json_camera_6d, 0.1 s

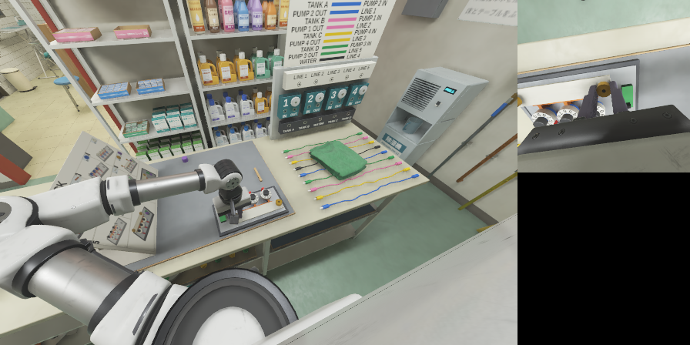R -84 158 622, 0 68 73, -91 31 -29, 23. Base. Camera 629, 0 -68 -73
{"arm": {"position": [-0.084, 0.158, 0.622], "rotation": [0.425, 0.663, -0.617, -0.905, 0.311, -0.290], "gripper": 0.023}, "base": [0.000, 0.000, 0.000]}

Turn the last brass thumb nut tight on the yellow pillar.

{"arm": {"position": [-0.084, 0.157, 0.621], "rotation": [-0.023, 0.733, -0.680, -1.000, -0.020, 0.013], "gripper": 0.015}, "base": [0.000, 0.000, 0.000]}
